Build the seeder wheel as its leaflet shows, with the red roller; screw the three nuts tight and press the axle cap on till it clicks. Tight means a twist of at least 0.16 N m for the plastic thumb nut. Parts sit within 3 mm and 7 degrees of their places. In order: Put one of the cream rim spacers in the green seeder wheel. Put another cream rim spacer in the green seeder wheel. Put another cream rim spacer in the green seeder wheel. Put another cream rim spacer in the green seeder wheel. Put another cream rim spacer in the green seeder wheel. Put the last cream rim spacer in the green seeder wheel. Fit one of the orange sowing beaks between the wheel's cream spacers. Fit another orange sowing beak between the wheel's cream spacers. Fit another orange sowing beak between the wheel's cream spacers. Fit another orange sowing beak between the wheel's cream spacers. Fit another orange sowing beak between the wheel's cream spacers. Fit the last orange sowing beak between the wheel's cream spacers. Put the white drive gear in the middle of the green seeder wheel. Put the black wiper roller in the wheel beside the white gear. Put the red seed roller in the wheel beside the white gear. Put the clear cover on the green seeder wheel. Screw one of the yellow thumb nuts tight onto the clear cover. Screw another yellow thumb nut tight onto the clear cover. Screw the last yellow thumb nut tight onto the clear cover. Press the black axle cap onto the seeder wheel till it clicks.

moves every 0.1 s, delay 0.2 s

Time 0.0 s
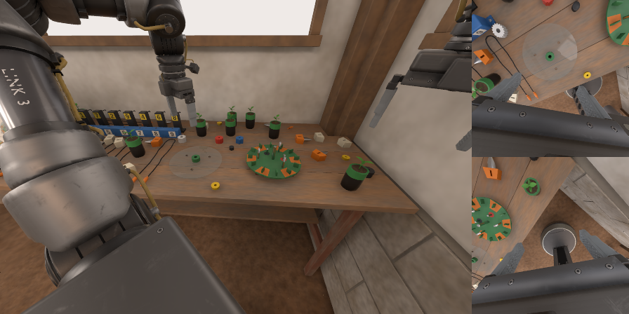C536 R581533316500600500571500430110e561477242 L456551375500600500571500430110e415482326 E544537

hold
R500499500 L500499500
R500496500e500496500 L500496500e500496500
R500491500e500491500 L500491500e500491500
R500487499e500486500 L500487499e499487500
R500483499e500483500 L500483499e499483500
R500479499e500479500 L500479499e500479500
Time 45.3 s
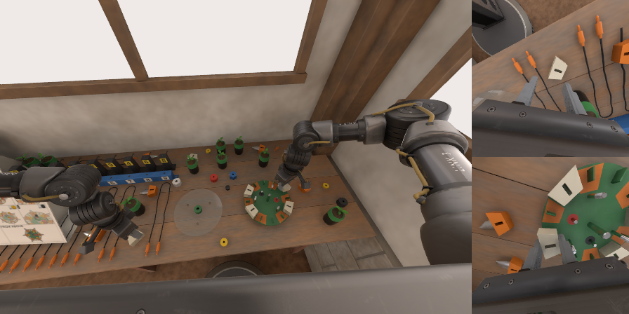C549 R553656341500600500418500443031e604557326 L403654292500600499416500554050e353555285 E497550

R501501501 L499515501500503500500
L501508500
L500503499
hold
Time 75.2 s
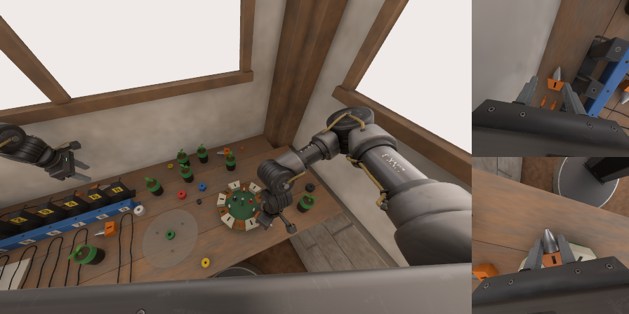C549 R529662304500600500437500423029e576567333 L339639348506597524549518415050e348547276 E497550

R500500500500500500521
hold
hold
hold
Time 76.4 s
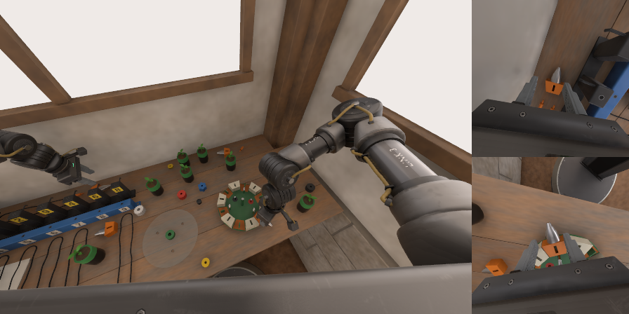C549 R530654306500600500429500430050e577560334 L339650348506597523550518415050e349552278 E497550

R525499559500541500500e537491491 L502513499495500498500
R525500560500541500500e528495492 L501507499
R524500559500541500500e522496493
R523501558500540500500
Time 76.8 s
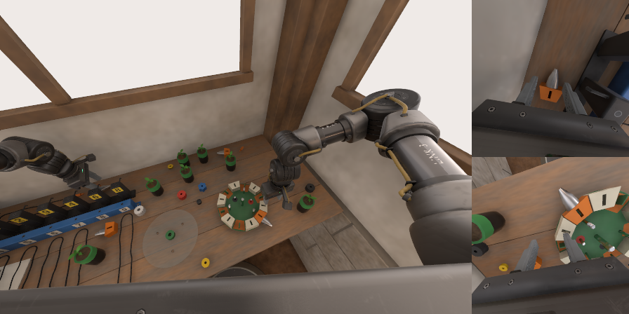C549 R537651325500600500404500473050e591555331 L340660347509598516550510414050e353558285 E497550

R523501556501540500500 L499498500500500500500
R520508546501537500500
R515514535501532500500
R508518519500523500500
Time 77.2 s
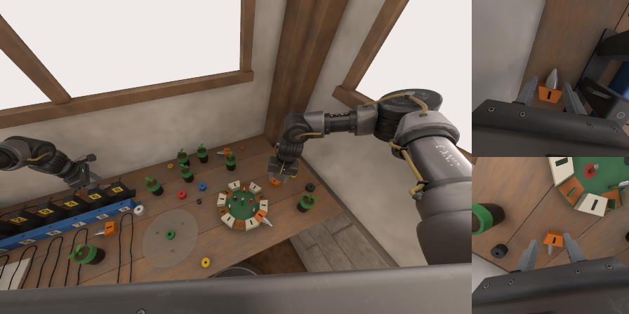C549 R546650345500600499402500522050e597553329 L340660347509598515550509414050e354558286 E497550

R503519509501516500500
R500516502501508500500
R500513500 L500500500
R500507499
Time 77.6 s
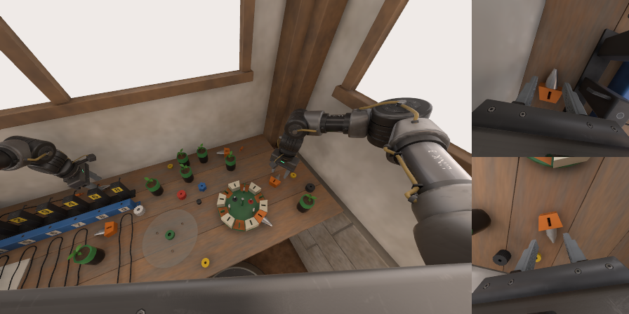C549 R551657357500600499420500560050e596559329 L340660347509598515550509414050e354558286 E497550

R500503499
hold
hold
hold
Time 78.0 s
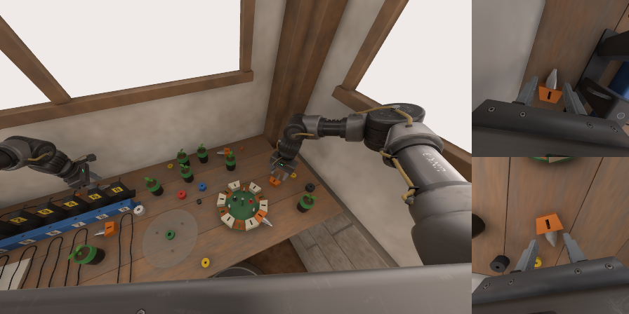C549 R551660358500600500422500562050e596562329 L340660347509598515550509414050e354558286 E497550

R500500500
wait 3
L500502499499500500500
L500504499498500499500
L500506499497500499500
L500506500497500499500
L500505500497500499500
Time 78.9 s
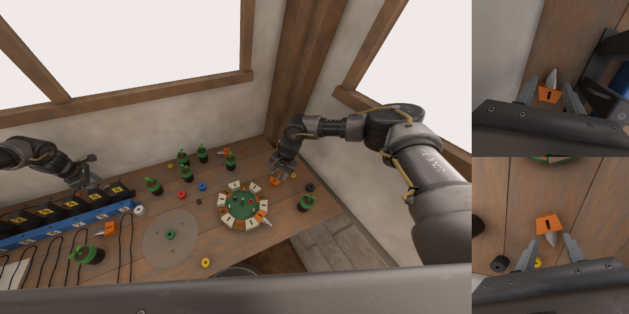C549 R551660358500600500421500562050e596562329 L340661347509599514550507414050e355559287 E497550

L501505499
L501505499498500499500
L500505499498500499500
L500505500497500499500
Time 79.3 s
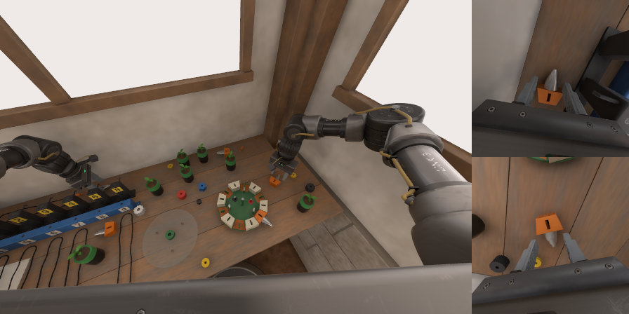C549 R551660358500600500421500562050e596562329 L340663346511599510550503413050e357561290 E497550

L500506499
L501506499
L500505500
L500505500
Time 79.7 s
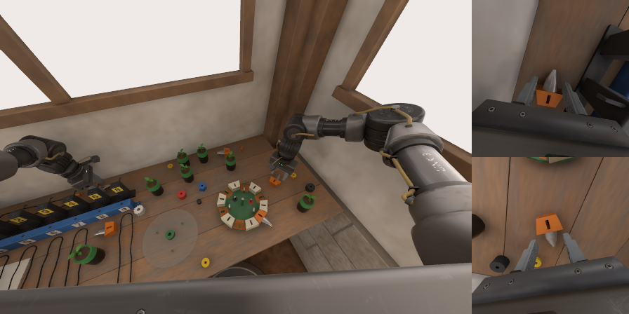C549 R551660358500600500421500562050e596562329 L340665346512599507550500413050e360564294 E497550

L500505500
L500504500
L500501500
hold
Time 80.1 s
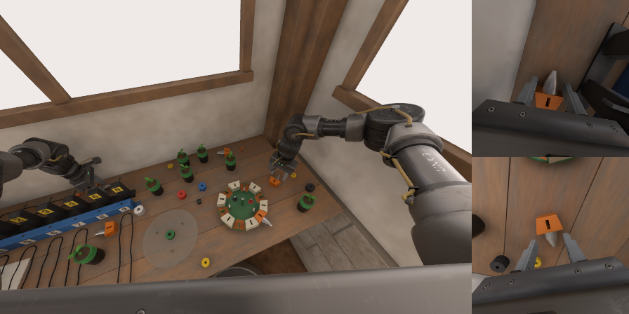C549 R551660358500600500421500562050e596562329 L340667346512599507550500413050e361565294 E497550

hold
hold
L500500500500500500477
hold
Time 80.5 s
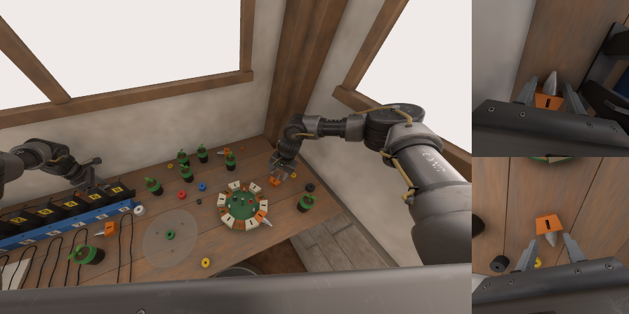C549 R551660358500600500421500562050e596562329 L340668346512599507550500413050e361566294 E497550

hold
hold
hold
hold
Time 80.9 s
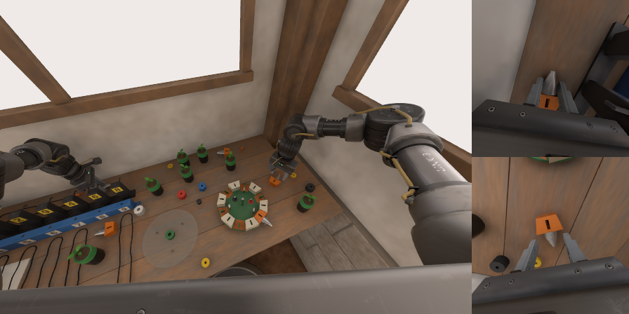C549 R551660358500600500421500562050e596562329 L340668346512599507550500413029e361566294 E497550

L500496500
L500486501503500501500
L499477501506500503500
L499472501508500504500
L500472501509500504500
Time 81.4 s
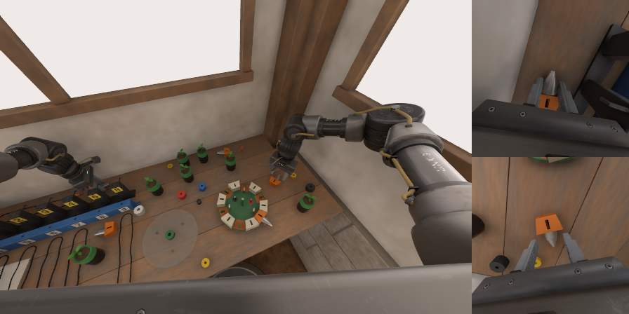C549 R551661357500600500421500562050e596562328 L340665346511599509550502413029e360564293 E497550

L500472502509500503500
L500469502507500502500
L500460502
L500453501501502500500
